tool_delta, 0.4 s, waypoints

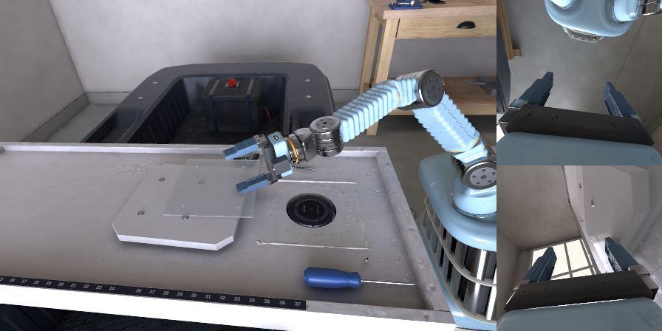R -56 430 570, -95 20 -26, 19 98 5, 92. L 798 337 517, 0 100 0, 99 0 -13, 94. Camera 1298, -4 59 81, 100 7 0

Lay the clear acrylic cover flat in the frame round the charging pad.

R499498486498509502502 L500500500500500500500
